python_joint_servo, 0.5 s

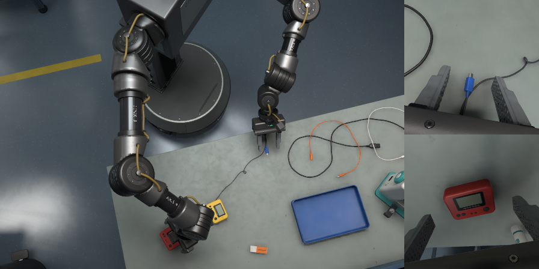R joints 102 61 -131 72 -75 -1 -141, 443 -675 63, -16 -30 -94, 89 -46 0, 104. L joints 74 -10 -99 72 -34 -31 -76, 567 -226 50, 46 -54 -70, -76 -64 0, 56. Torso joints 744. Camera 495 -575 1436, -12 18 -98, 86 52 0
right.servo_j([1.778, 1.062, -2.291, 1.258, -1.301, -0.012, -2.462])
right.gripper.move(0.104)
left.servo_j([1.291, -0.170, -1.736, 1.250, -0.586, -0.544, -1.333])
left.gripper.move(0.056)
torso.move(0.744)

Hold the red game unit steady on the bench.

right.servo_j([1.746, 1.076, -2.297, 1.243, -1.260, -0.018, -2.488])
left.servo_j([1.280, -0.174, -1.773, 1.199, -0.533, -0.455, -1.418])
left.gripper.move(0.028)
